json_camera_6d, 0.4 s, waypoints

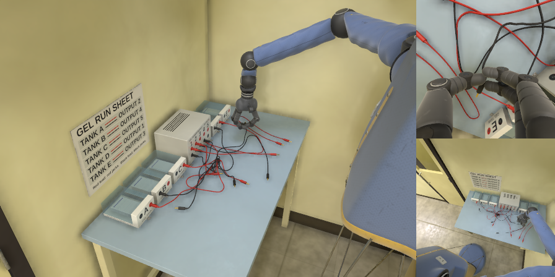R 188 -59 1765, -1 83 56, -99 7 -13, 0, tips 0 -12 159, 15 3 160, -15 9 161. Base. Camera 1016, -2 -83 -55
{"arm": {"position": [0.188, -0.059, 1.765], "rotation": [0.146, 0.554, -0.820, -0.989, 0.070, -0.128], "gripper": 0.000, "thumb": [0.000, -0.012, 0.159], "index": [0.015, 0.003, 0.160], "middle": [-0.015, 0.009, 0.161]}, "base": [0.000, 0.000, 0.000]}

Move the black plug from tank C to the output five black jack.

{"arm": {"position": [0.155, -0.049, 1.748], "rotation": [0.611, 0.441, -0.658, -0.791, 0.299, -0.535], "gripper": 0.000, "thumb": [0.000, 0.002, 0.151], "index": [0.015, -0.008, 0.154], "middle": [-0.015, -0.004, 0.153]}, "base": [0.000, 0.000, 0.000]}
